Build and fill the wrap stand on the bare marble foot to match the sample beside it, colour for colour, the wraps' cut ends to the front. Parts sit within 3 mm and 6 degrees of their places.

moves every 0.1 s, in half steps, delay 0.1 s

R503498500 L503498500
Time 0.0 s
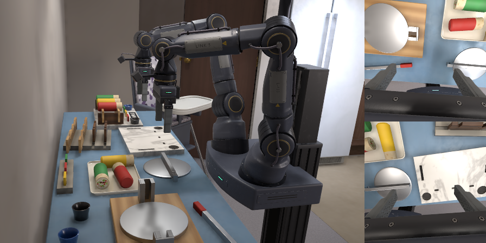C517 R463584613500600500473500596110e535509641 L490581512500600500473500596110e565509496

R503494500 L503494500
R503480500e499482499 L503480500e500482500
R503462500e499464499 L501464501e500464500
R501448501e500454500 L501448501e500454500
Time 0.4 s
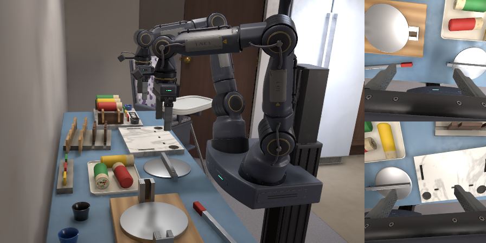C517 R463581613500600500473500596110e535508641 L490579512500600500473500596110e565508496

R501446501e500456500 L503446500e500456500
R501450501e500456500 L503450500e500456500
R503454500e499456499 L503454500e499456501
R503458500e499458499 L501458501e497458500
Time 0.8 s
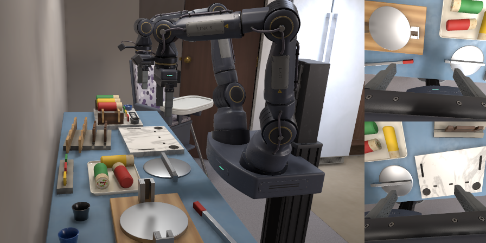C517 R463571613500600500473500596110e535498641 L490568512500600500473500596110e565499496

R501466499e496458499 L501466499e497458500
R501484499e496472499 L501484499e496472499
L503496500
hold
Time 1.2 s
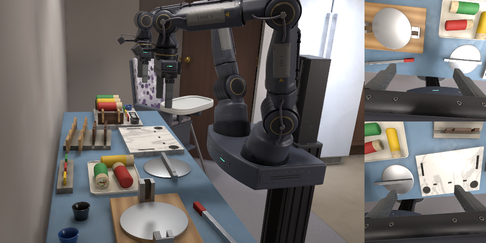C517 R463565613500600500473500596110e534490641 L490563512500600500473500596110e565491496

hold
hold
B501499500
B508495500
B521487500
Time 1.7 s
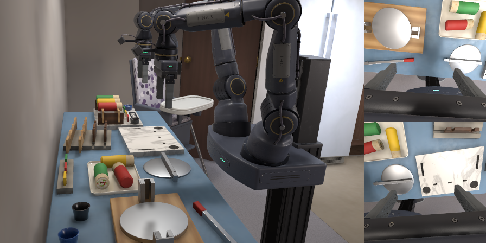C517 R463565613500600500473500596110e534490641 L490563512500600500473500596110e565491496

B534479500
B539475500
B536477500
B526484500
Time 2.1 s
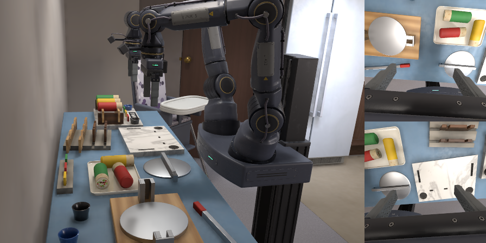C517 R449565617500600500473500596110e521490645 L476563516500600500473500596110e552491500

hold
hold
hold
hold
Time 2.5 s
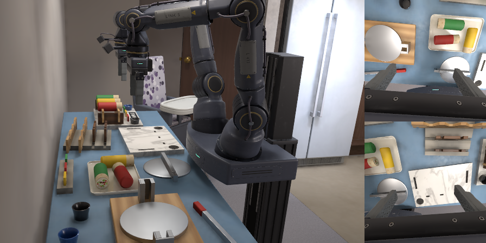C517 R442565619500600500473500596110e514490647 L469563519500600500473500596110e545491502

hold
hold
hold
hold
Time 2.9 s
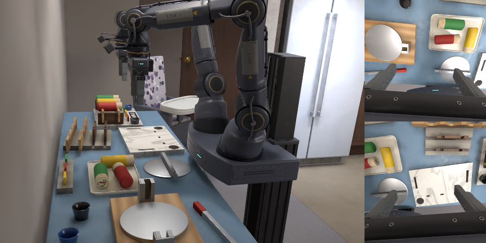C517 R442565619500600500473500596110e514490647 L469563518500600500473500596110e544491502

hold
hold
R497510506500496500500 L495506490
R491522513500488500460 L489516476500500500460
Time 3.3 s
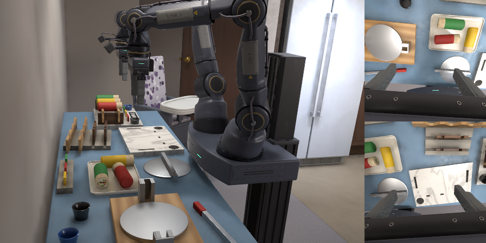C517 R442565619500600500473500596110e514490647 L469563518500600500473500596110e544491502

R484536518500478500460 L477532457500498500460
R481540521500468500460 L467544441500498500460
R480544522500462500500 L460552428500498500466
R479544524500462500500 L458554424
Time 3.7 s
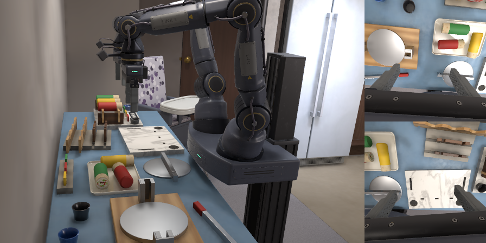C517 R439572623501600500459500591110e510491646 L464569510500600500473500596089e540492501

R479546524500460503460 L457558423
R479546524500460503460 L457558423499498501500
R479546524500460500462 L457556423
R479546524500460500500 L458554424
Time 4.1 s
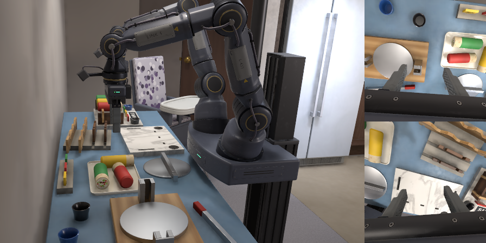C517 R434582627500600500435500576070e505493646 L455581495501600500471500596069e529498497

R479546524500460500500 L457558423499498501500
R479546524501458501500 L457558423
R479546524501458501500 L455556424500498503500
R481546524499460501500 L458554427501498501500
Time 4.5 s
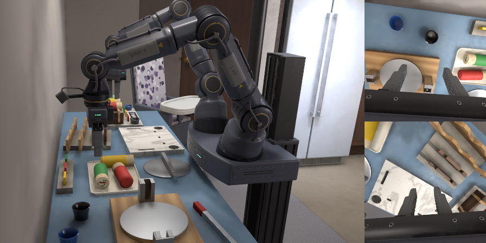C517 R429592632500600500416500554033e497496646 L445593479501600500470500596069e517506492

R481548524499460501500 L464548435
R480548522500460500500 L470540446499498501500
R480548522500460500500 L480526463
R483550522500460500500 L487516475
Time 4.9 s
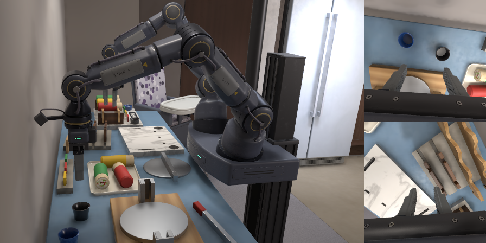C517 R425602637500600500404500528033e490501647 L437604465500600500469500595069e508518487

R484550521500458500500 L495506490
R484550518501460501500
R487548515500464503500
R492546512499470501500
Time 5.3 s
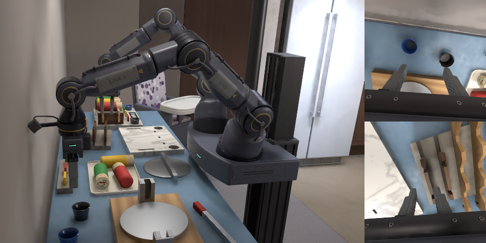C517 R421612641501600500400501499033e483507650 L435606462500600500469500595069e506521486

R495538509500480500500
R497528503500490500500
R500514500
hold
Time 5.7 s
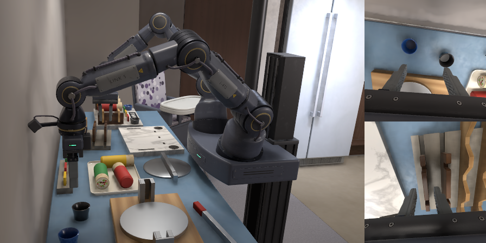C517 R419621643501600500401500484033e479511651 L435606462500600500469500595069e506521486

hold
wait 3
R503496500
L503498500
R503496500500498500500
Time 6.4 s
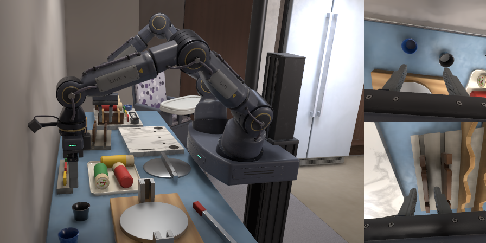C517 R419621643500600500401500484033e478512652 L435606462500600500469500595069e506521486

hold
R501498501
hold
R503506500
R504520501
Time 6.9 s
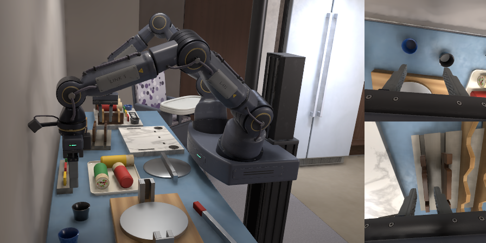C517 R419621643500600500401500483033e479511652 L435606462500600500469500595069e506521486

R504536501
R504550501
R503550500
R503538500
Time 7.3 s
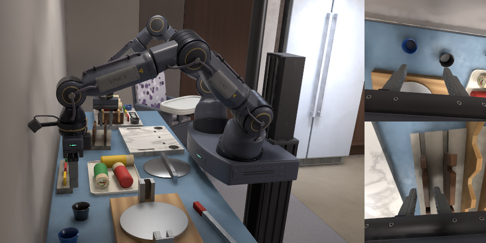C517 R420628643500600500401500483033e475515652 L435606462500600500469500595069e506521486

R501520501
R503508500
hold
hold
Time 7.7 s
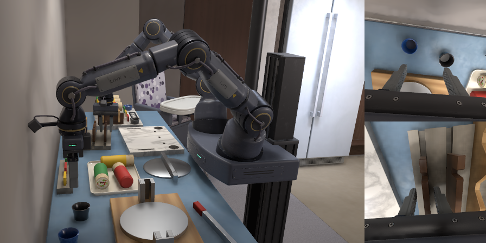C517 R420634643500600500401500483033e473518652 L435606462500600500469500595069e506521486

R501498501500502500468
hold
hold
hold
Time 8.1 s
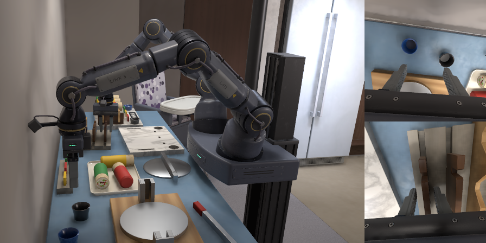C517 R420634643501600500401501484030e473518652 L435606462500600500469500595069e506521486

hold
hold
hold
hold
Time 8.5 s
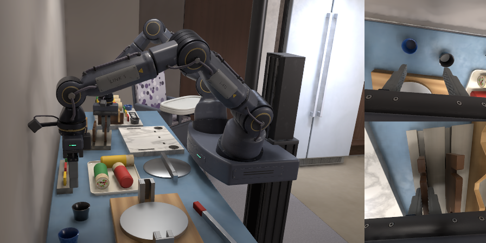C517 R419634643500600500401500484010e473518652 L435606462500600500469500595069e506521486

R503490500
R503474500
R506454497500508500500
R512438492500522500500
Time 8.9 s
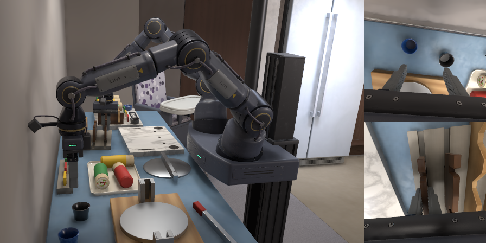C517 R420630643500600500401500484010e474516652 L435606462500600500469500595069e506521486

R522434488500532500500
R534440480500538500500
R544452472500540500500
R551462468500540500500
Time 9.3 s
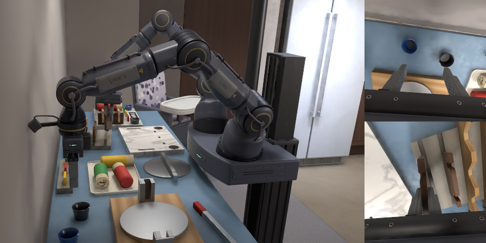C517 R425618640500600500400500508010e481508650 L435606462500600500469500595069e506521486

R555474466500540500500
R556480465500542500500
R560486463500542500500
R560490463500540500500
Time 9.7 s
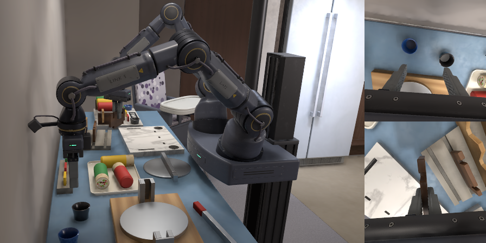C517 R436613633500600500407500536010e490501646 L435606462500600500469500595069e506521486

R560494463500540500500
R560498463499540499500
R560500463499540499500
R560502463500542500500
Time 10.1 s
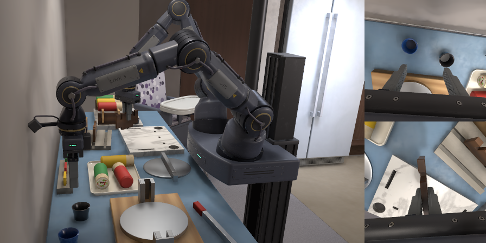C517 R448613625500600500421500561010e497496643 L435606462500600500469500595069e506521486

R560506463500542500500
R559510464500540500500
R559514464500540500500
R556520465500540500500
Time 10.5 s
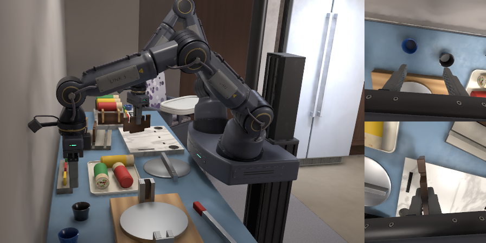C517 R460614617499600500442499581010e501493640 L435606462500600500469500595069e506521486

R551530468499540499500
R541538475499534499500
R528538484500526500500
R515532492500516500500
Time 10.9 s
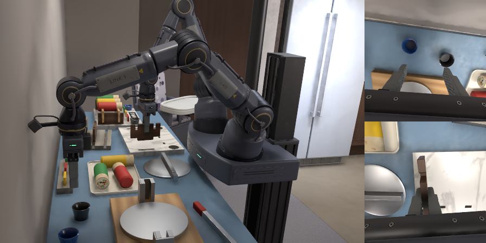C517 R469621611500600500465500593010e499493634 L435606462500600500469500595069e506521486

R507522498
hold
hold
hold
